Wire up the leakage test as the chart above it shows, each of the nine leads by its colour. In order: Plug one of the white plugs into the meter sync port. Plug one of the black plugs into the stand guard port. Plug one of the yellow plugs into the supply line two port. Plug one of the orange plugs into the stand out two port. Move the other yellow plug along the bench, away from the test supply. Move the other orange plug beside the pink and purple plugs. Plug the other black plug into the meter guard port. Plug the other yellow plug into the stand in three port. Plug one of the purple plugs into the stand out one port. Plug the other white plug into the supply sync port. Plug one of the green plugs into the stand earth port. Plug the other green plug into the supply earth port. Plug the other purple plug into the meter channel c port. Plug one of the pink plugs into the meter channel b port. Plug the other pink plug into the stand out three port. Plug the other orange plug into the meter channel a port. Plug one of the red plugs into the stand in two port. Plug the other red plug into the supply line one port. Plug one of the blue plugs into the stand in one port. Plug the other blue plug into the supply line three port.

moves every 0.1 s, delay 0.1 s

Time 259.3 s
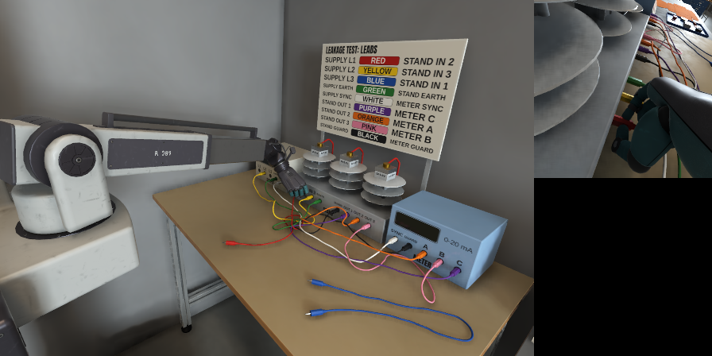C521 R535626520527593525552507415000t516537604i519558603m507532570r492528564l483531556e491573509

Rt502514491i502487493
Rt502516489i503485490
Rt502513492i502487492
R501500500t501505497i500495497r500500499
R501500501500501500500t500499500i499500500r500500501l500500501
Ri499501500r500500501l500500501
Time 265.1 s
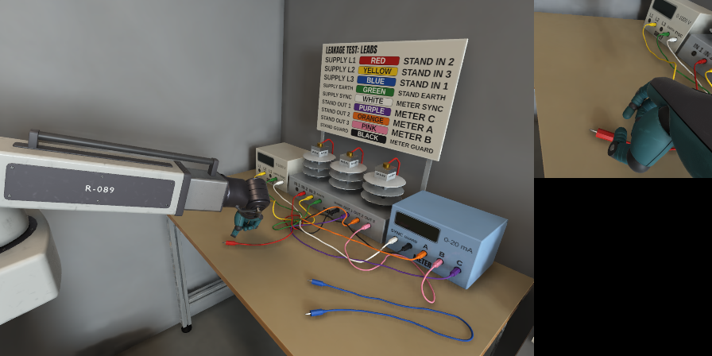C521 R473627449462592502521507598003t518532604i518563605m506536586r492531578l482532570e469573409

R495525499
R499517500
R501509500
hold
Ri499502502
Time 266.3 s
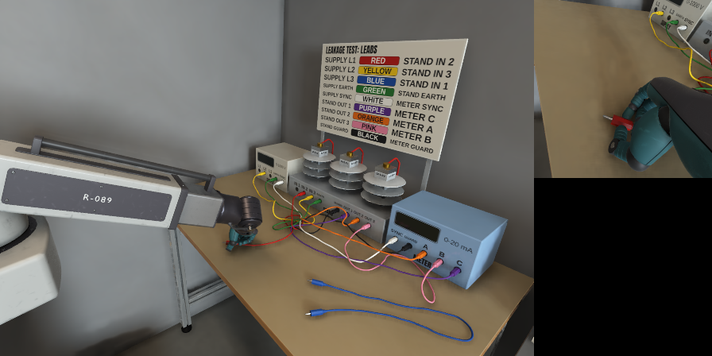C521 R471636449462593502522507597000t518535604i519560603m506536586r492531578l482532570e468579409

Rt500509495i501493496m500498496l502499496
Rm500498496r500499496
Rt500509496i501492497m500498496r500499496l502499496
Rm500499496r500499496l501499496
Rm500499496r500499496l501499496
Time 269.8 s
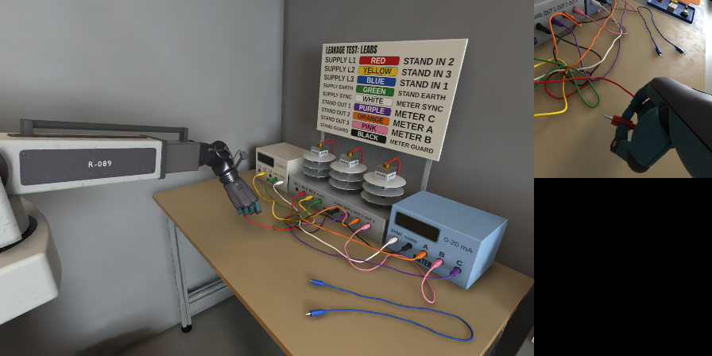C521 R488616470515592536560521422000t517537604i519558603m507532570r492529564l483531556e448560452

Rt502510494i501493497
R501500500500500500500
R501500500
Ri501492495
B501502500
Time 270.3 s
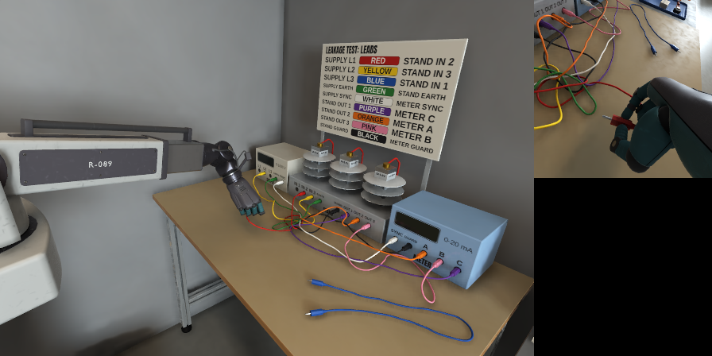C521 R489617469516592536558521421000t518536604i520559604m507532570r492529564l483531556e448560452

B506508500
B513516500
B520526500
B526534500
B531541500
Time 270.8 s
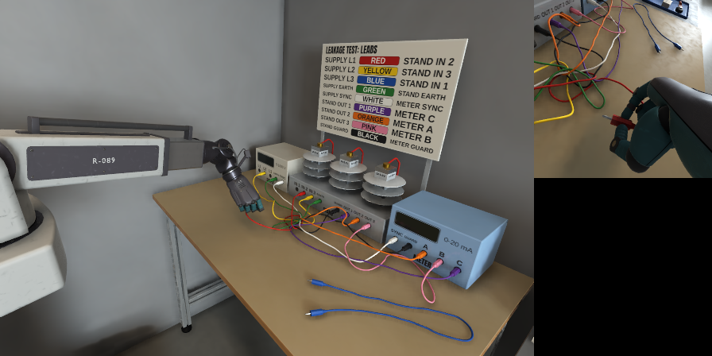C521 R488617479516592536558521421000t518536604i520559604m507532570r492529564l483531556e446560465

B535546500
B539550500
B540552500
B541553500
B539551500
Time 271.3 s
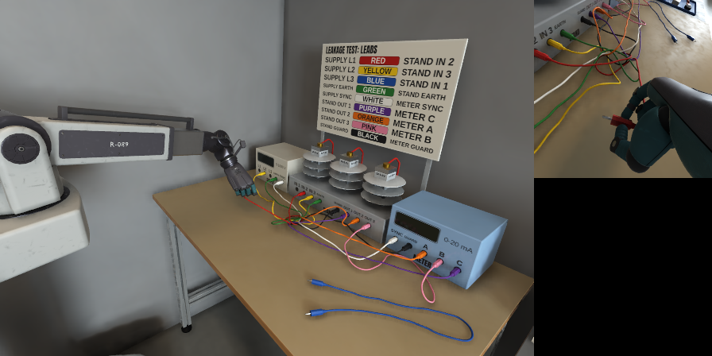C521 R481617512516592536558521421000t517536604i520559604m507532570r492529564l483531556e440560498

Rt503511493i501490493 B536547500
Rt502509495i500491495 B532542500
B528536501
Ri500492496 B522528500
Rt501510495 B514519500
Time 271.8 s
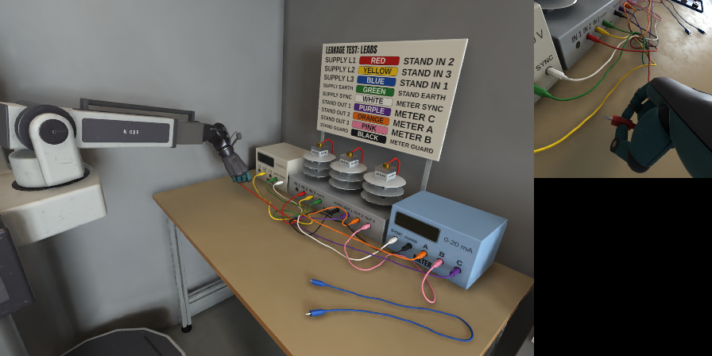C521 R476617540516592535558521421000t517536604i519559604m507532570r492529564l483531556e435560524

B507510500
R500499498
hold
hold
hold
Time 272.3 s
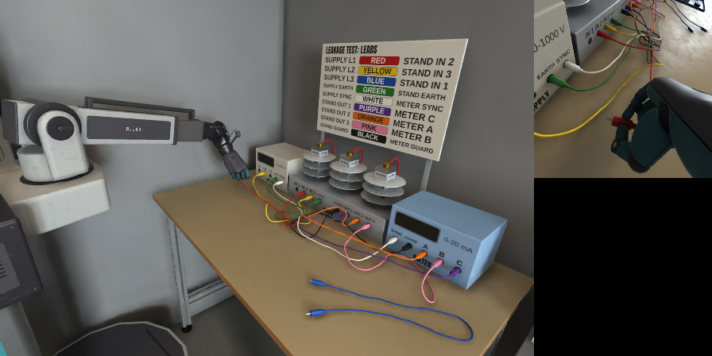C521 R475617544516592536558521421000t517536604i519559604m507532570r492529564l483531556e434560527

hold
hold
R501502502
R502504504
R502504505
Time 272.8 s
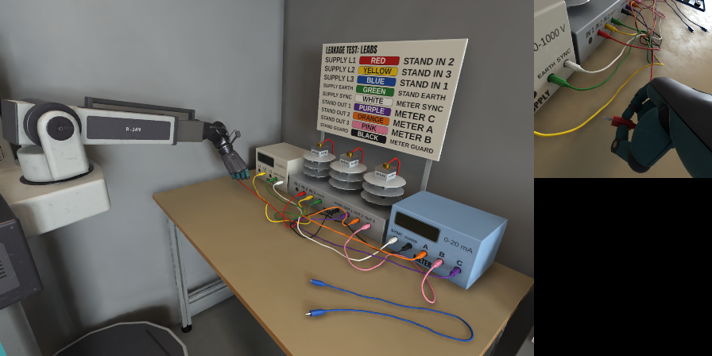C521 R475617545516592536558521421000t517536604i519559604m507532570r492529564l483531556e434561528

R501504505
R501504504
R501504504
R502503505
R502503505
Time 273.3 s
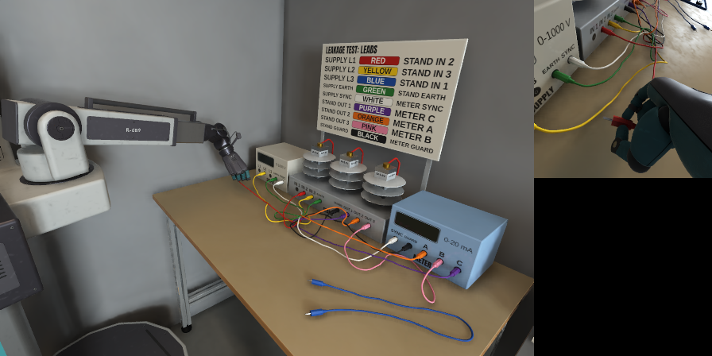C521 R475619547516592536558521421000t516536604i519559604m507532570r492529564l483531556e435563530

R501504504
R501503504
R501501505
R501500506
R501500506
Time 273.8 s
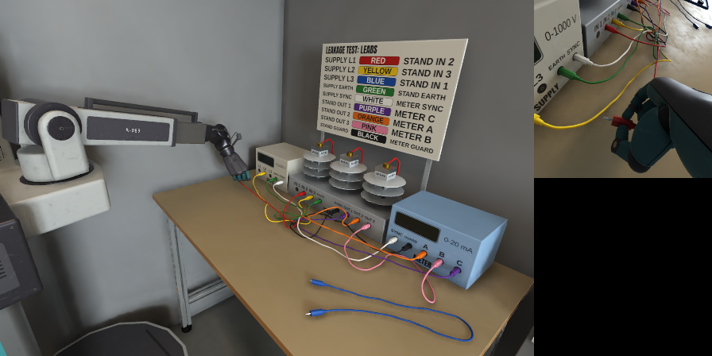C521 R476621550516592536558521421000t516536604i519559604m507532570r492529564l483531556e435564532

R501500506
R501500506
R501500506
R501500506
R501500506
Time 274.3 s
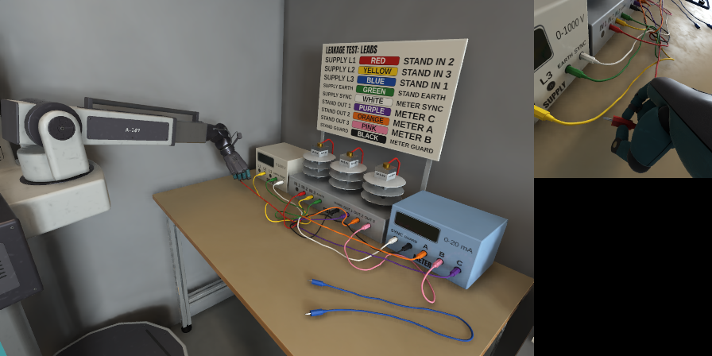C521 R476621553516592536558521421000t516536604i519559604m507532570r492529564l483531556e435564535

R501500506
R501500506
R501500506
R501500506
R501500506
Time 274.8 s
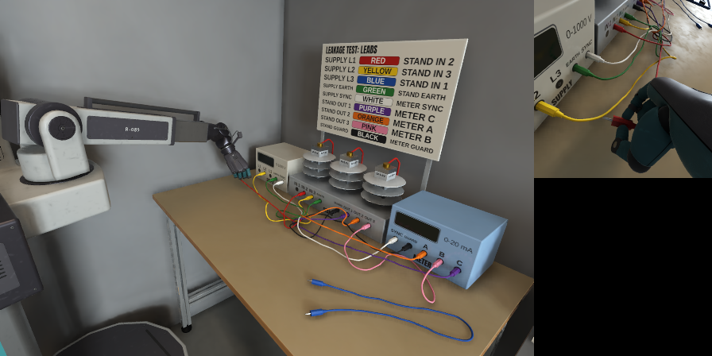C521 R476621556516592536558521421000t516536604i519559604m507532570r492529564l483531556e436564538

R501501506
R501501505
R501500505
R501500506
R501500506
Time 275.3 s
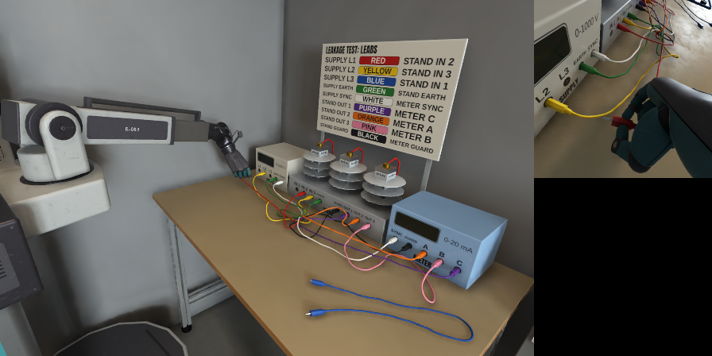C521 R476621559516592536558521421000t516536604i519559604m507532570r492529564l483531556e436564541

R501500506
R501500506
R500500506
R500500506
R501500506
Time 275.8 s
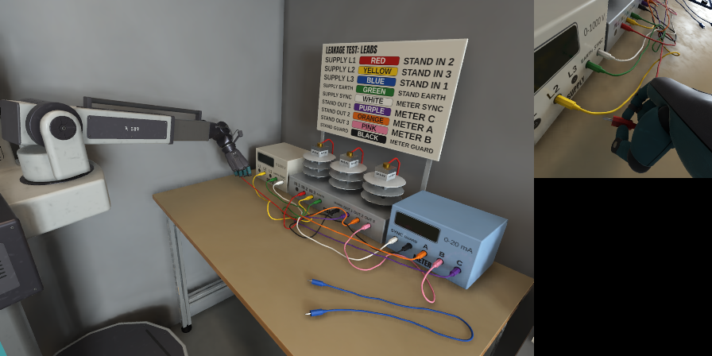C521 R476621562516592536558521421000t516536604i519559604m507532570r492529564l483531556e436564544

R501500506
R501500505
R501500505
R501500506
R501500506
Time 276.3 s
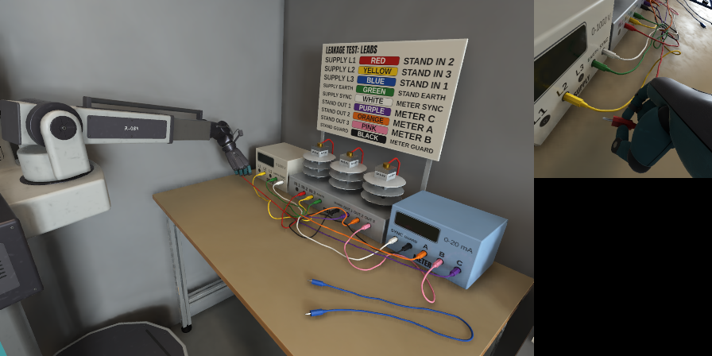C521 R476621565516592536558521421000t516536604i519559604m507532570r492529564l483531556e437564547

R501500506
R501500506
R501500506
R501500506
R501501506
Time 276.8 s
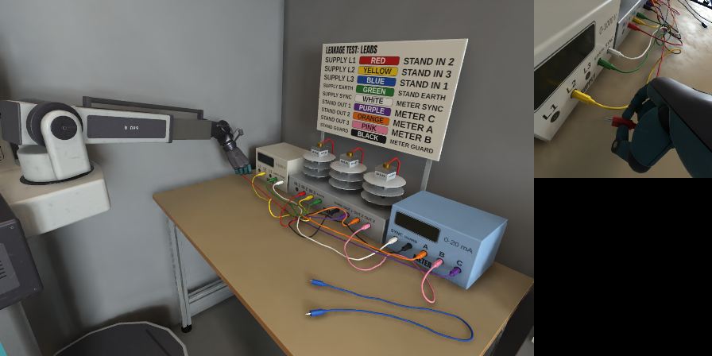C521 R476621569516592536558521421000t516536604i519559604m507532570r492529564l483531556e437564550

R501501506
R501500506
R501500506
R501501506
R501501506
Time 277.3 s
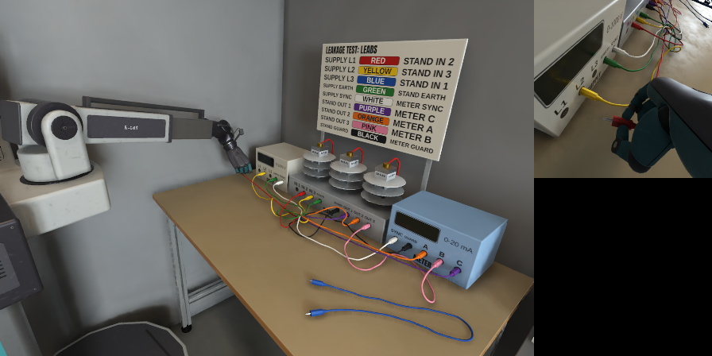C521 R476621572516592536558521421000t516536604i519559604m507532570r492529564l483531556e437565553

R502500505
R502501505
R502502505
R502502505
R502502505
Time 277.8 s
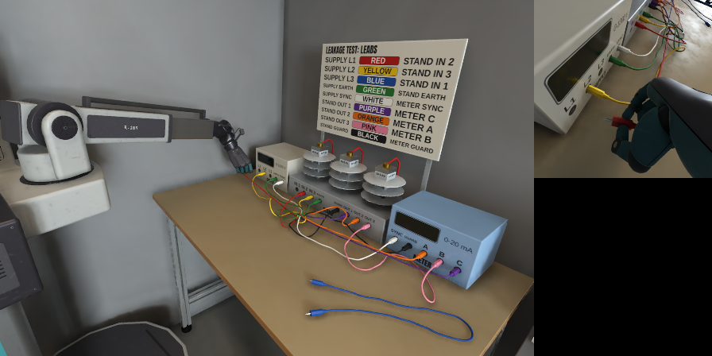C521 R477622575516592536558521421000t516536604i519559604m507532570r492529564l483531556e438565556

R503502505
R503502505
R503503505
R502503505
R503503504
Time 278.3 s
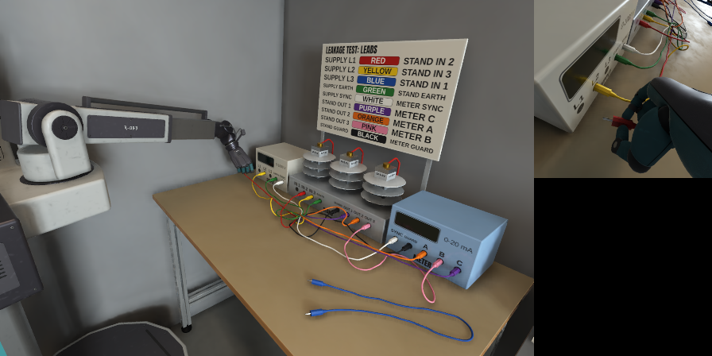C521 R478623577516592536558521421000t516536604i519559604m507532570r492529564l483531556e439566559

R504503503
R504504503
R504504503
R504504503
R504504502
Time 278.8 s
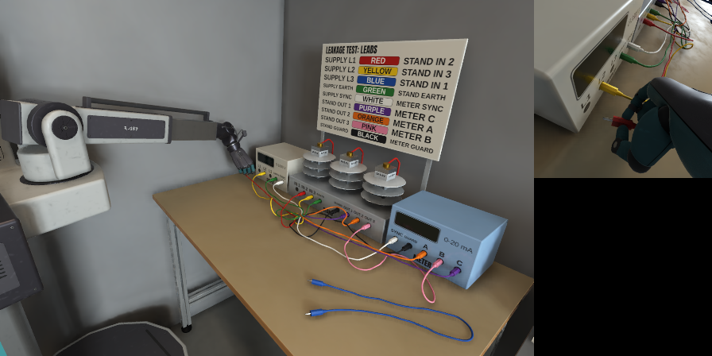C521 R480625579516592536558521421000t516536604i519559604m507532570r492529564l483531556e441568560

R503504502
hold
hold
hold
R501500500500502500500
R503500501501507499500
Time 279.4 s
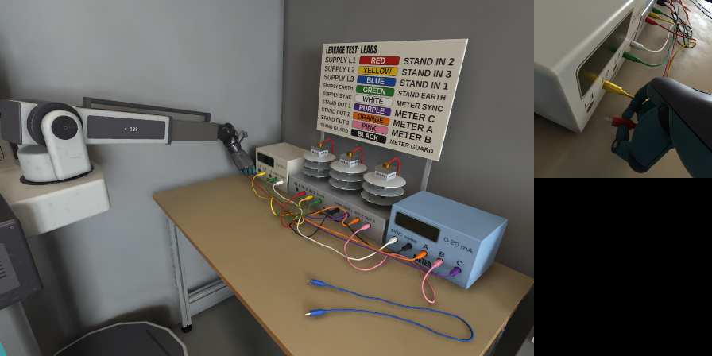C521 R481626579516592535557521420000t516536604i519559604m507532570r492529564l483531556e441569561

R504500503501510498500
R505500503501510498500
R505500503501509499500
R505500503501507499500
R505500503501504499500
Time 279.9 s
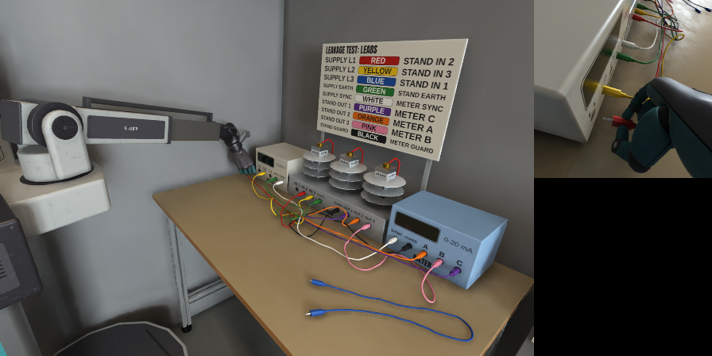C521 R483626581525591534544521413000t516536604i519559604m507532570r492529564l483531556e443570566

R505500503
R505500503
R504500503
R504500503
R505500503
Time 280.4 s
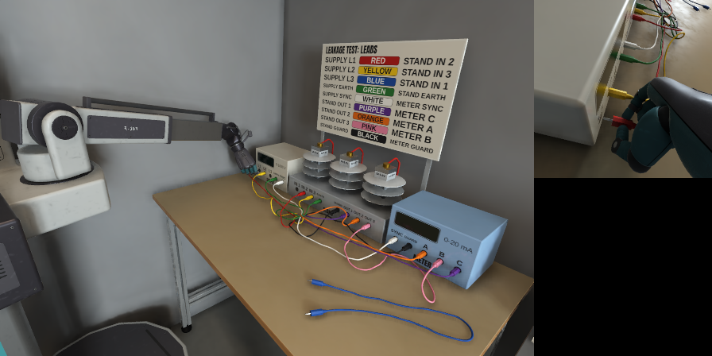C521 R485626583526590534543521412000t516536604i519559604m507532570r492529564l483531556e445570568

R506500503
R506500503
R505500503t503511493i502490494
Rt504513492i503488492
Rt504515490i503486491
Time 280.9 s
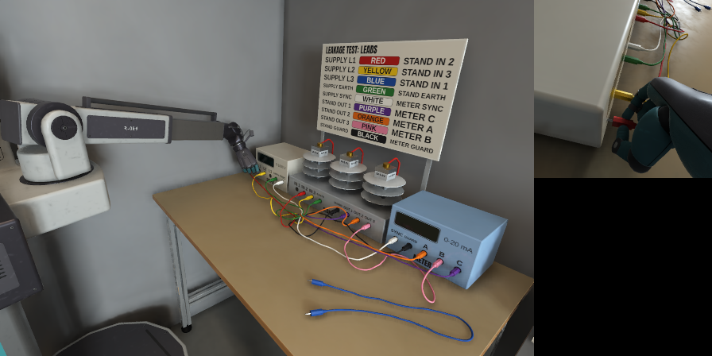C521 R487626584526590534543521412000t516537604i519559604m507532570r492529564l483531556e447570569

Rt504517489i503485490
Rt504519488i504483489
R502500502500501500500t505521485i504481486
R504501504500502500500t505522484
R506501505500503500500
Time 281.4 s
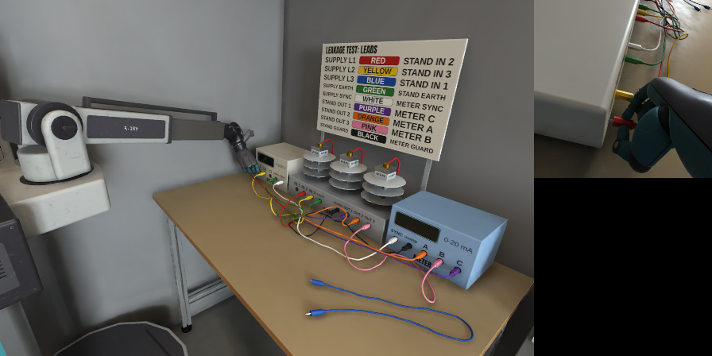C521 R487626584526590534542521412000t515537604i519558603m507532570r492529564l483531556e447570570

R507501506500503500500
R507501507500503501500
R507501507500504501500
R506501506
R505501505500501500500
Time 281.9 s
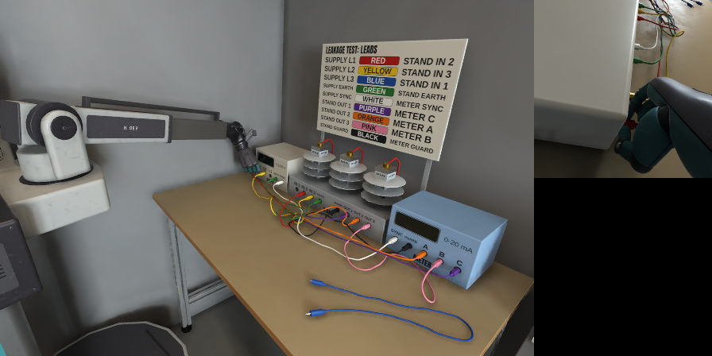C521 R489626585528591532536521409000t513538604i519558602m507532570r492529564l483531556e450570573

R504501504500499500500
R502501502499497500500
R500501500499495500500
R499501499500495500500
R498501498
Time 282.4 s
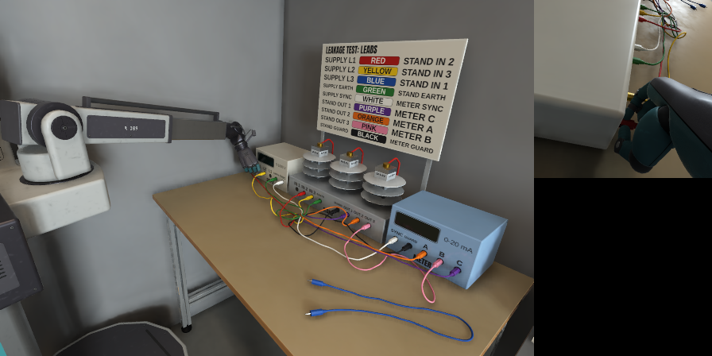C521 R489626585527590534540521411000t514538604i519558602m507532570r492529563l483531556e448570571

hold
hold
R500500500l500500501
R501501501t505518488i503485490m500501503r500500502l500500502
Rt504508494i501495497m500502510r500501506l500500505
Rt503497499i499504502m500501512r499502511l500501509
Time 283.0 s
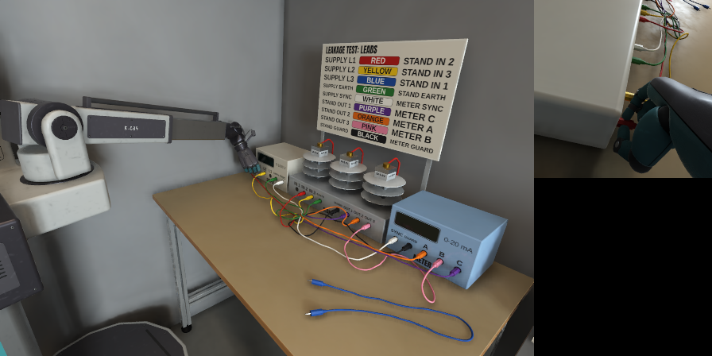C521 R488626585526590534541521411000t515537605i519558602m507533574r492529566l483531558e448570571

Rt503494500i499506502m500503511r499502510l500502512
R500499500t502494501i498505502m500501504r499502508
R497489497t501496501i499504502m500501503r500502505
R493479494t500499500m500501503r500502505
R488477490500497500500i500500501r500501502l500500502
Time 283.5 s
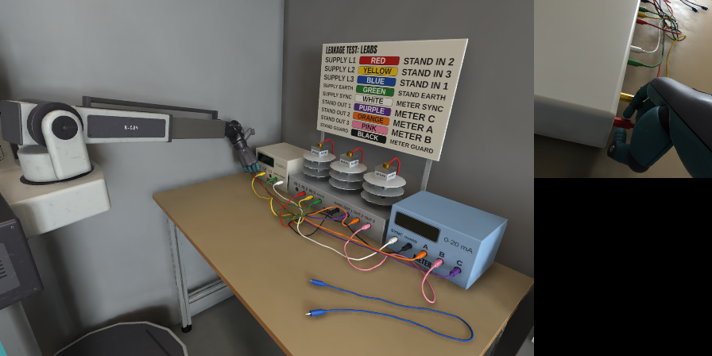C521 R487621584526591534541521411004t518531605i518565605m507535585r491532579l482532569e447566570

R486481487500492500500t500501499i500499499r500500499
R486489483499483500500r500499498
R489495479499474499500
R493498476499468499500
R495499475499465498500
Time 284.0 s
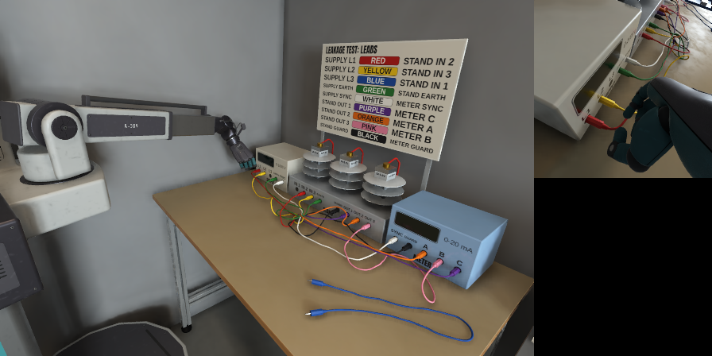C521 R480616575513591540570520432003t518532604i518564604m507536586r491532579l482532570e438561551

R498500474499464498500
R499500474499464498500
R501500474499464498500
R501500474500465498500
R502500474500465498500
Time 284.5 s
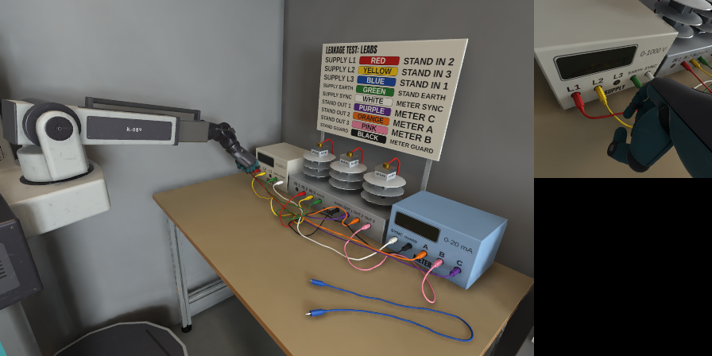C521 R478616561489592539598516490003t518532604i518564604m507536586r491531579l482532570e440561523

R502500474501464498500
R502500475501464498500
R502500475501464498500
R501501475501464498500
R501501476501464499500
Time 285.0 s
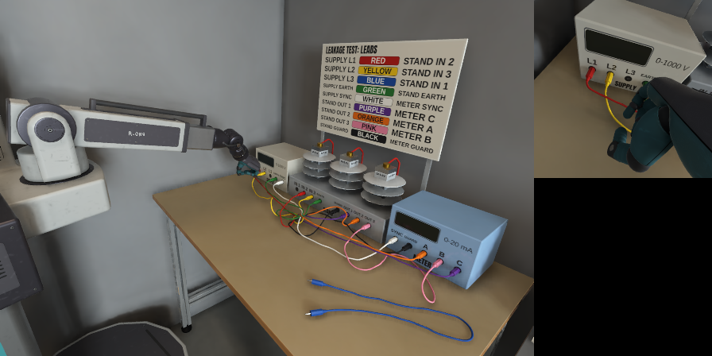C521 R477616547471592525584512554003t518532604i518564604m507536586r491531579l482532570e452562501

R501500476502464499500
R501500476502464499500
R501501476501465500500
R501501476501468500500
R500500477501476501500
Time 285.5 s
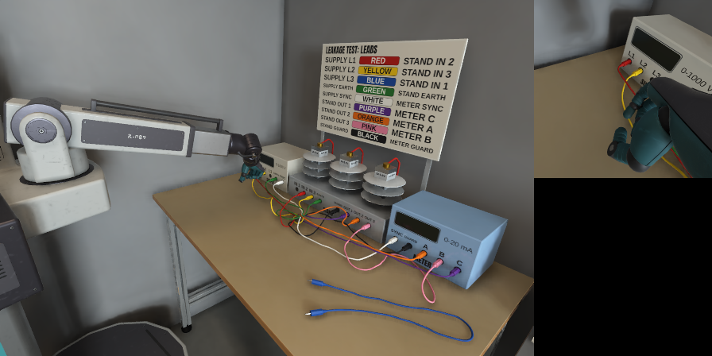C521 R477616535463593508540508591003t518532604i518564604m507536586r491531579l482532570e465563492

R500500479501484501500
R500500488500492501500
R501500496
hold
hold
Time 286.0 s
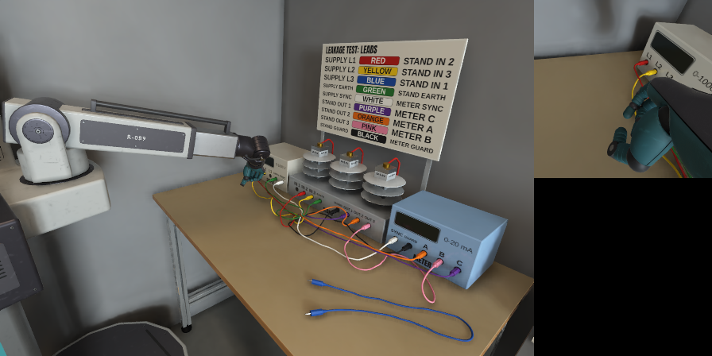C521 R477616527462593502521507597003t518532604i518564604m507536586r491531579l482532570e472563488

hold
hold
hold
R500500501
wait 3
B500499500
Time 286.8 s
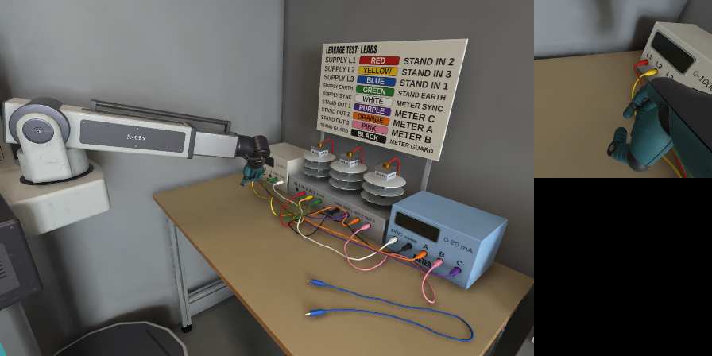C521 R477616528462592502521507597003t518532604i518564604m507536586r491531579l482532570e472563488

B498496500
B496491500
B494485500
B491480500
B489476500
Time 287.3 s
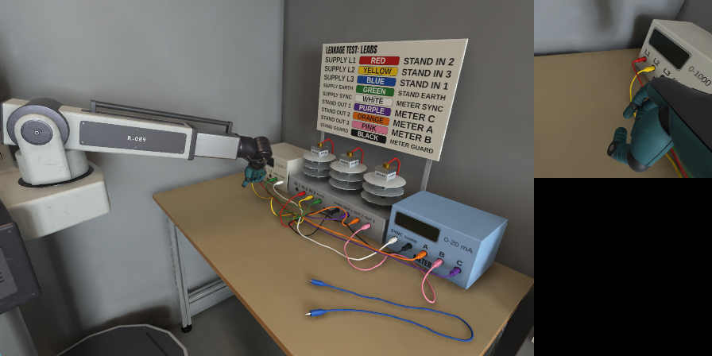C521 R479616522462592502521507597003t518532604i518564604m507536586r491531579l482532570e475563482

B487472500
B485467500
B483463500
B482459499
B480455499
